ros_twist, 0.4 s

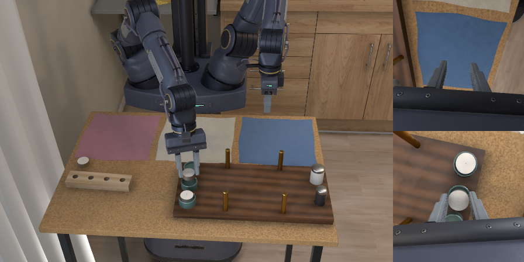R 607 69 85, 26 8 -96, 29 -96 0, 37. L 344 298 146, 0 0 -100, -100 1 0, 41. Base. Camera 1626 215 1026, -79 -9 -61, -9 100 -3

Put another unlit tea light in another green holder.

right_twist: {linear: {x: 0.002, y: 0.000, z: -0.027}, angular: {x: 0.00, y: 0.00, z: 0.00}}
right_gripper: {position: 0.034}
left_twist: {linear: {x: 0.000, y: 0.000, z: 0.000}, angular: {x: 0.00, y: 0.00, z: 0.00}}
left_gripper: {position: 0.041}
cmd_vel: {linear: {x: 0.000, y: 0.000}, angular: {z: 0.000}}
